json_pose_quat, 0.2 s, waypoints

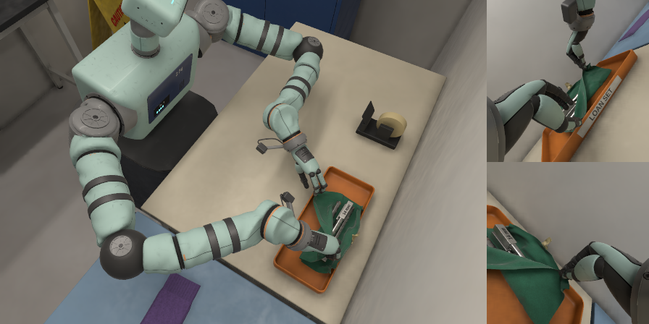R 685 -140 72, 21 18 -96, 96 17 24, 0, tips 9 40 104, 15 39 104, 1 42 107. L 579 -6 63, 40 -20 -90, -83 33 -44, 26, tips 13 -20 105, 18 -59 105, 4 -59 105. Base. Camera 654 -457 883, -28 44 -85, 85 52 -1
{"right": {"position": [0.685, -0.140, 0.072], "rotation": [0.022, 0.628, 0.765, 0.138], "gripper": 0.000, "thumb": [0.009, 0.040, 0.104], "index": [0.015, 0.039, 0.104], "middle": [0.001, 0.042, 0.107]}, "left": {"position": [0.579, -0.006, 0.063], "rotation": [0.111, -0.544, 0.808, -0.198], "gripper": 0.026, "thumb": [0.013, -0.020, 0.105], "index": [0.018, -0.059, 0.105], "middle": [0.004, -0.059, 0.105]}, "base": [0.000, 0.000, 0.000]}

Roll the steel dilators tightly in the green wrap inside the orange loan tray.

{"right": {"thumb": [0.014, 0.053, 0.099], "index": [0.016, 0.030, 0.100], "middle": [0.004, 0.034, 0.103]}, "left": {"position": [0.582, 0.000, 0.069], "rotation": [0.104, -0.509, 0.835, -0.185], "gripper": 0.028}}
